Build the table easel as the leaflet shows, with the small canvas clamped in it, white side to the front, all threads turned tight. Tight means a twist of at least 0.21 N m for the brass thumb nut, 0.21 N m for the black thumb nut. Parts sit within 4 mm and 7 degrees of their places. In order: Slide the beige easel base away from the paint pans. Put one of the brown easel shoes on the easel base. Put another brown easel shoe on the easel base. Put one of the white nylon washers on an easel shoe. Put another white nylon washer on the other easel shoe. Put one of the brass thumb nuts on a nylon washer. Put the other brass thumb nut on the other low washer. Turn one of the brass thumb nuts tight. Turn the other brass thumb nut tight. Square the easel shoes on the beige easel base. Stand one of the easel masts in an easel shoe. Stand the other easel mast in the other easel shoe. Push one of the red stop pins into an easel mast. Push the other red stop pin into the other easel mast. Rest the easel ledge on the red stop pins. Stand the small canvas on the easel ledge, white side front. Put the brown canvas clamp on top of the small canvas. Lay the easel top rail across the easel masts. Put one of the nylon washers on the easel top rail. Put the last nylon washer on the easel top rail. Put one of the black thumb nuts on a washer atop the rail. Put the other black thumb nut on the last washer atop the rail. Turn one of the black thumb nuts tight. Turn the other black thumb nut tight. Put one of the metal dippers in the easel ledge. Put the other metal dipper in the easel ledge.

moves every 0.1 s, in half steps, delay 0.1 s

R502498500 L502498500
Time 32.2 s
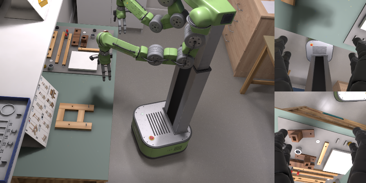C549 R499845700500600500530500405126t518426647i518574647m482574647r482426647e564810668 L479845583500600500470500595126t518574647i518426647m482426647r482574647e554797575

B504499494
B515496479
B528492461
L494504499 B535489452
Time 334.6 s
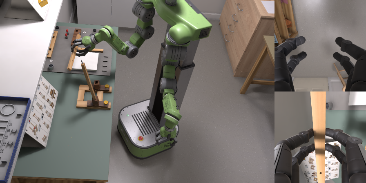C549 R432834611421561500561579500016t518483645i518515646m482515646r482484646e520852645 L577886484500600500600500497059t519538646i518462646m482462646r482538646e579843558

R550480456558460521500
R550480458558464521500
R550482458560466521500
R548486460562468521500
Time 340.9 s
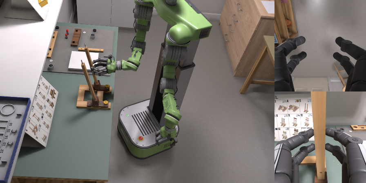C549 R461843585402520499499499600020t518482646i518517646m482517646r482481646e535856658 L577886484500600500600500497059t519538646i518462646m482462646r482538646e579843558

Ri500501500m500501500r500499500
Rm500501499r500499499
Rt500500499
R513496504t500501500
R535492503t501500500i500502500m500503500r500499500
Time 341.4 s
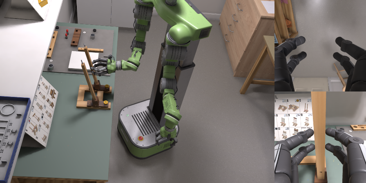C549 R461843585402520499499499600022t518480646i518518646m482518646r482480646e535856658 L577886484500600500600500497059t519538646i518462646m482462646r482538646e579843558

R553488502t500499501i500503500m500503501r500498501
R559486503t500498501m500503501
R547490503i500502500
R523494503
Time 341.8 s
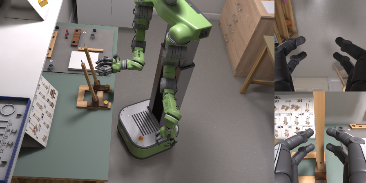C549 R471841586402520499499499600025t518480646i518521646m482521646r482479646e536855659 L577886484500600500600500497059t519538646i518462646m482462646r482538646e579843558

Rt500499500
hold
hold
R494506529485508496500t500501500m500499500r500501500
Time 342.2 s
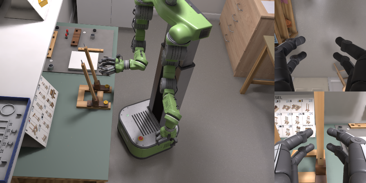C549 R474840586402520499499499600027t518478647i518521646m482521646r482479646e536855658 L577886484500600500600500497059t519538646i518462646m482462646r482538646e579843558

R485512559470518492500
R471522586456532491500
R457532598450544492500
R443532598448552494500
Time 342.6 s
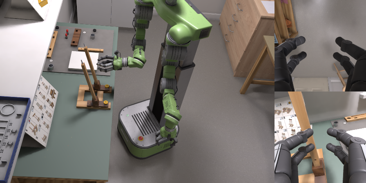C549 R470843596403525507511518598026t518479647i518522646m482521646r482479646e536855664 L577886484500600500600500497059t519538646i518462646m482462646r482538646e579843558

R433528591451556496500
R431526588453558499500
R431526590454560501500
R431528590454562503500
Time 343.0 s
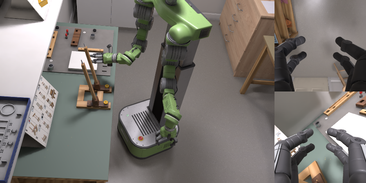C549 R457850616412535532546549574026t518479647i518522646m482521646r482479646e537856663 L577886484500600500600500497059t519538646i518462646m482462646r482538646e579843558

R429530590454562505500
R427532590456560505500
R424536593456560505500
R421538591457560507500
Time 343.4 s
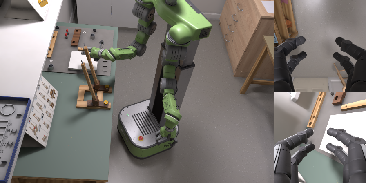C549 R443857636430547554568568528026t518479647i518522646m482521646r482479646e533857655 L577886484500600500600500497059t519538646i518462646m482462646r482538646e579843558

R419540590455560507500
R417538592455560507500
R416538594455560509500
R421534602455560511500
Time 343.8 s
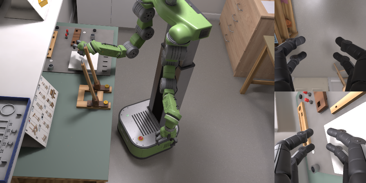C549 R427866654454564561566571475026t518479647i518522646m482521646r482479646e518856649 L577886484500600500600500497059t519538646i518462646m482462646r482538646e579843558

R428528607455560511500
R435520613457562511500
R441514617457562513500
R446508618458560515500
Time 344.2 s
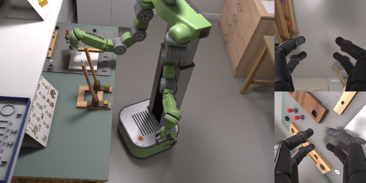C549 R412873676475580555539560430026t518479647i518522646m482521646r482479646e498851653 L577886484500600500600500497059t519538646i518462646m482462646r482538646e579843558

R449504615458560515500i500499500
R454500608458560515500
R459496600458560517500
R463494585456558515500
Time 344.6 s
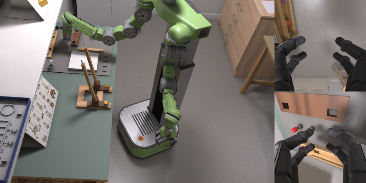C549 R401875699488592537497537407026t518479647i518521646m482521646r482479646e481841666 L577885484500600500600500497059t519538646i518462646m482462646r482538646e579843558

R468492566457556513500
R475490548463546512500
R483490533473536508500
R493492517485520506500
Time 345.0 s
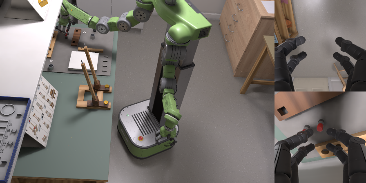C549 R394875713489599513458507409025t518479647i518521646m482520646r482479646e472830680 L577885484500600500600500497059t519538646i518462646m482462646r482538646e579843558

hold
hold
hold
R502498500500500500500
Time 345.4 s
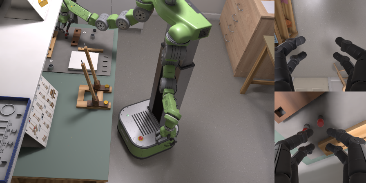C549 R393874715488599507450500413025t518479647i518521646m482520646r482479646e471827683 L577885484500600500600500497059t519538646i518462646m482462646r482538646e579843558

R502502500
R502520498
R504540497
R504546497
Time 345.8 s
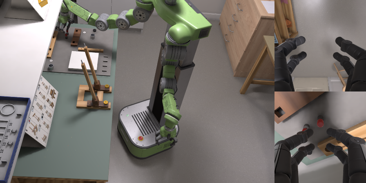C549 R393876715488599507450500413025t518479647i518521646m482520646r482479646e471828683 L577885484500600500600500497059t519538646i518462646m482462646r482538646e579843558

R504538497
R502522500
hold
hold
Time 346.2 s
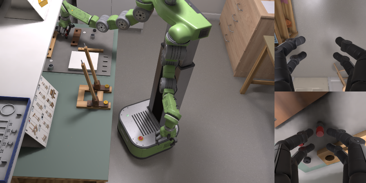C549 R393884714488599507450500413025t518479647i518521646m482520646r482479646e472830683 L577885484500600500600500497059t519538646i518462646m482462646r482538646e579843558

hold
Rt500505500i500496500m500496500r500505500
hold
Rt500505500i500495500m500495500
Rt500505500i500495500m500495500r500505500
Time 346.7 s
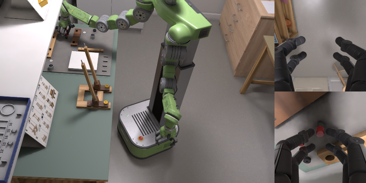C549 R393884714488599507450500413020t518483647i518518646m482518646r482482646e472830683 L577885484500600500600500497059t519538646i518462646m482462646r482538646e579843558

Rt500505500i500496500m500495500r500505500
Rt500505500i500495500m500495500
Rt500499500i500501500m500495500r500505500
Ri500500499m500495500r500505500
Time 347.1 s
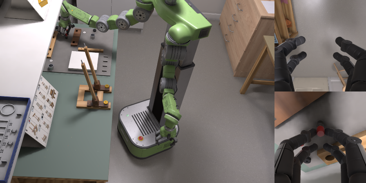C549 R393884714488599507450500413013t518487647i518516647m482513646r482487646e472830683 L577885484500600500600500497059t519538646i518462646m482462646r482538646e579843558

Ri500500499m500495500r500505500
Rm500495500r500505500
Rt500501500m500497500r500502500
Rt500506498i500493498m500494497r500506497
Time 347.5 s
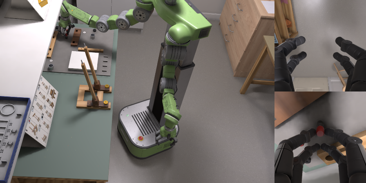C549 R393884714488599507450500413015t518485647i518516646m482508647r482492647e472830683 L577885484500600500600500497059t519538646i518462646m482462646r482538646e579843558

Rt500511496i500486495m500488494r500512494
Rt500511495i500485494m500487493r500514493
Rt500510496
Ri500486494m500487494
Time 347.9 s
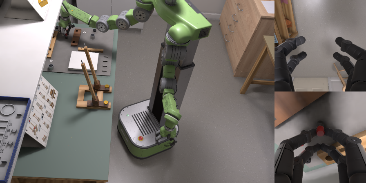C549 R393884714488599507450500413011t518488646i518514646m482506646r482494646e472830683 L577885484500600500600500497059t519538646i518462646m482462646r482538646e579843558

Ri500485494
Rt500510496r500514493
Rm500486493
Ri500485494
R504498497t500511496i500484494
Rr500515493
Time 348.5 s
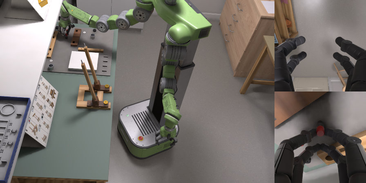C549 R393884715488599507450500413010t518488646i518514646m482506646r482495646e472830683 L577885484500600500600500497059t519538646i518462646m482462646r482538646e579843558

R503496495
R504496497
hold
hold
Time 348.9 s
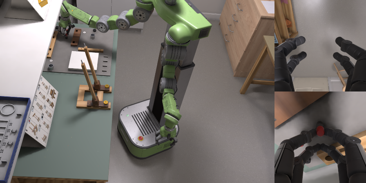C549 R393884714488599507450500413010t518488647i518514646m482506646r482495646e473830683 L577885484500600500600500497059t519538646i518462646m482462646r482538646e579843558

R502476498
R504456497
R505438493502500502500
R511440482505500505500
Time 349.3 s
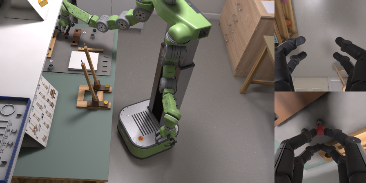C549 R393880714487599507450500413010t518488647i518514646m482506646r482495646e472830683 L577885484500600500600500497059t519538646i518462646m482462646r482538646e579843558

R528462445513500518500
R550494409520500527500
R563506389522500527500
R565502383518498522500
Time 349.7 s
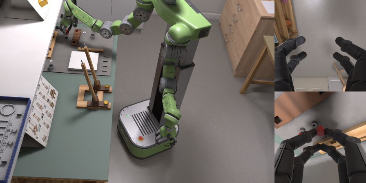C549 R398872704476596516450502413010t518488647i518514646m482506646r482495646e482841674 L577885484500600500600500497059t519538646i518462646m482462646r482538646e579843558

R563502383515496516500
R561504383514494514500
R559502385514492512500
R561498385514492512500
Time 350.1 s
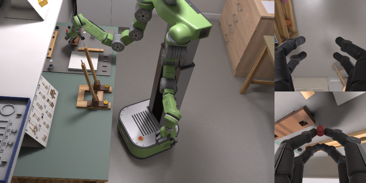C549 R411872680462589526452505413010t518488647i518514646m482506646r482495646e501854660 L577886484500600500600500497059t519538646i518462646m482462646r482538646e579843558

R563496385516492512500
R565496385518490513500
R569498388519488517500
R572496391519486519500
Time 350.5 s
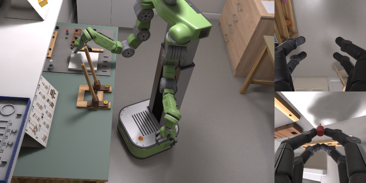C549 R423871656452581534457512411010t518488647i518514646m482506646r482495646e517859653 L577886484500600500600500497059t519538646i518462646m482462646r482538646e579843558

R572490393520486523500
R575484395519484529500
R580482400518480536500
R584482406517478542500
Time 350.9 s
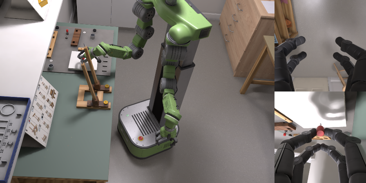C549 R438868633436566539463518409010t518488647i518514646m482506646r482495646e530861654 L577886484500600500600500497059t519538646i518462646m482462646r482538646e579843558

R591480411512474549500
R594478416506470552500
R595474420500466551500
R592474419493464548500
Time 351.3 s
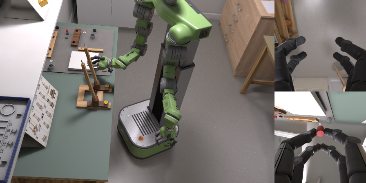C549 R456863614412537530474516405010t518488647i518514646m482506646r482495646e538863664 L577886484500600500600500497059t519538646i518462646m482462646r482538646e579843558

R583488412487466532500
R572502406484468517500
R555508414487474506500
R542508433490482504500
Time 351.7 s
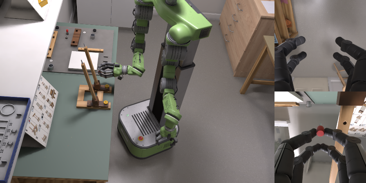C549 R473859595401516506495504400010t518488647i518514646m482506646r482495646e536863667 L577886484500600500600500497059t519538646i518462646m482462646r482538646e579843558

R522506462496490501500
R508502489
hold
hold
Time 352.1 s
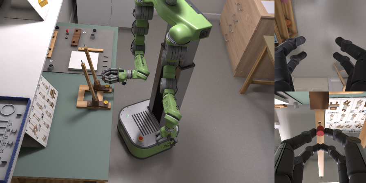C549 R479861585401515497503500400010t518488647i518514646m482506646r482495646e535863663 L577886483500600500600500497059t519538646i518462646m482462646r482538646e579843558

hold
hold
R500500502
R498502502
hold
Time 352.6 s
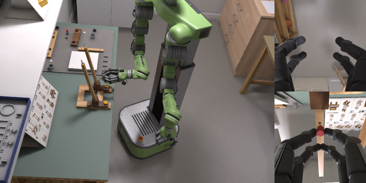C549 R479861586401515497503500400010t518488647i518514646m482506646r482495646e535863664 L577886484500600500600500497059t519538646i518462646m482462646r482538646e579843558

Ri499483493
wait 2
R494500503499502506500
R490502502500502512500
R492502501500502510500
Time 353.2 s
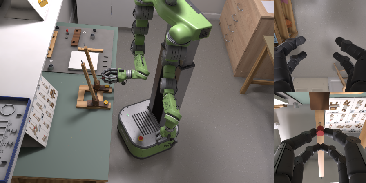C549 R478861586401513497503500400010t518488647i518514646m482506646r482495646e535863664 L577886484500600500600500497059t519538646i518462646m482462646r482538646e579843558

hold
hold
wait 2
R494500503
R488502504
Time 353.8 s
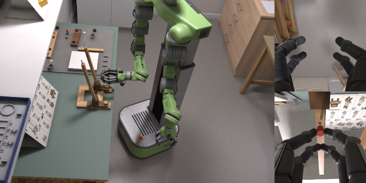C549 R477861586400509498502500400010t518488647i518514646m482506646r482495646e535864663 L577886484500600500600500497059t519538646i518462646m482462646r482538646e579843558

R486504504
R488504502
hold
hold
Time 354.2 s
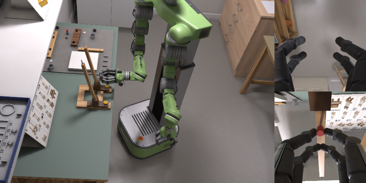C549 R475862586400509498502500400010t518488647i518514646m482506646r482495646e536864664 L577886484500600500600500497059t519538646i518462646m482462646r482538646e579843558

hold
R488500502500502500500
R476504502
R476504502500502500500
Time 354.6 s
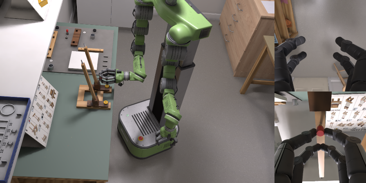C549 R473862586400509499501500400010t518488647i518514646m482506646r482495646e536864663 L577886484500600500600500497059t519538646i518462646m482462646r482538646e579843558

R482502503
R490502502
hold
R498500502
